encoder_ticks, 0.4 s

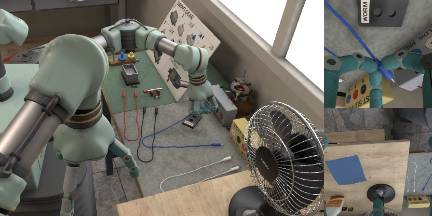R joints 167 54 -115 109 -97 150 106, 257 -301 396, -1 0 -100, 34 94 0, 142, tips 0 -82 147, 71 41 147, -71 41 147. L joints 94 38 -90 86 111 -99 -14, 621 231 79, 27 1 -96, 5 100 2, 4, tips 0 13 131, 6 -6 131, -5 -7 131. Torso joints 302. Camera 314 -678 881, 13 75 -65, 99 -11 7
3947,2665,741,3293,943,3751,3250,142,0,-82,147,71,41,147,-71,41,147,3116,2478,1021,3027,3310,925,1892,4,0,13,131,6,-6,131,-5,-7,131,302

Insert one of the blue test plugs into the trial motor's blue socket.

3946,2665,741,3293,942,3750,3249,142,0,-82,147,71,41,147,-71,41,147,3039,2558,1047,3058,3195,1013,1807,5,0,-3,119,-13,8,112,11,6,112,302
